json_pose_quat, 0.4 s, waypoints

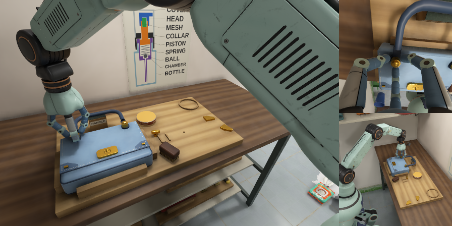R 491 338 108, 0 0 -100, -41 -91 0, 27, tips 0 -22 146, 18 10 146, -18 11 146. Base. Camera 12 278 462, 73 -40 -56, -45 -89 4
{"arm": {"position": [0.491, 0.338, 0.108], "rotation": [0.000, 0.978, -0.210, -0.002], "gripper": 0.027, "thumb": [0.000, -0.022, 0.146], "index": [0.018, 0.010, 0.146], "middle": [-0.018, 0.011, 0.146]}, "base": [0.000, 0.000, 0.000]}

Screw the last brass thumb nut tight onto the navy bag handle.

{"arm": {"position": [0.490, 0.338, 0.113], "rotation": [0.001, 0.965, 0.261, -0.001], "index": [0.019, 0.010, 0.146], "middle": [-0.019, 0.011, 0.146]}}
